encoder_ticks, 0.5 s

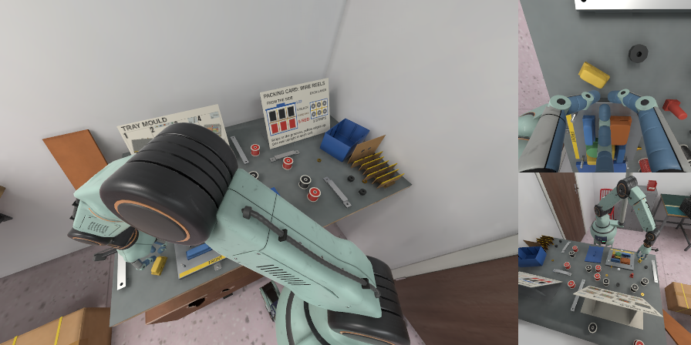R joints -52 39 91 -9 46 88, 320 435 897, 0 -1 -100, 87 -50 0, 14, tips 0 -16 146, 12 7 145, -12 7 146. Torso joints 278. Base. Head -25 52. Camera 41 180 1521, 56 -26 -79, -42 -91 0
1454,2492,3086,1946,2572,3050,14,0,-16,146,12,7,145,-12,7,146,278,0,0,2048,1764,2639

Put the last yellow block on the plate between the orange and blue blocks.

1455,2513,3079,1945,2554,3074,17,0,-16,147,14,8,146,-14,8,147,278,0,0,2048,1764,2638
